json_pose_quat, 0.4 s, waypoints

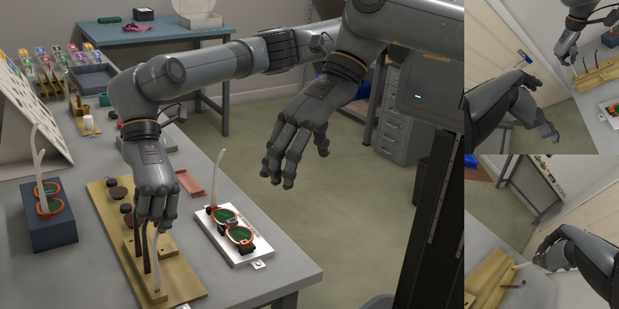R 757 -163 172, 16 -2 -99, 20 98 1, 0, tips 24 41 124, 24 57 124, 6 41 65, -13 38 59. L 583 -19 292, 0 0 -100, -100 0 0, 96, tips 17 13 122, 29 -106 123, 6 -107 125, -18 -107 121. Camera 1063 381 618, -58 -67 -46, -76 64 2
{"right": {"position": [0.757, -0.163, 0.172], "rotation": [0.082, 0.101, 0.991, -0.001], "gripper": 0.000, "thumb": [0.024, 0.041, 0.124], "index": [0.024, 0.057, 0.124], "middle": [0.006, 0.041, 0.065], "ring": [-0.013, 0.038, 0.059]}, "left": {"position": [0.583, -0.019, 0.292], "rotation": [0.000, 0.707, -0.707, 0.000], "gripper": 0.096, "thumb": [0.017, 0.013, 0.122], "index": [0.029, -0.106, 0.123], "middle": [0.006, -0.107, 0.125], "ring": [-0.018, -0.107, 0.121]}}

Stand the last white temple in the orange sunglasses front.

{"right": {"position": [0.683, -0.155, 0.197], "rotation": [0.082, 0.102, 0.991, -0.001], "thumb": [0.025, 0.058, 0.116], "index": [0.023, 0.043, 0.118], "ring": [-0.013, 0.038, 0.060]}}
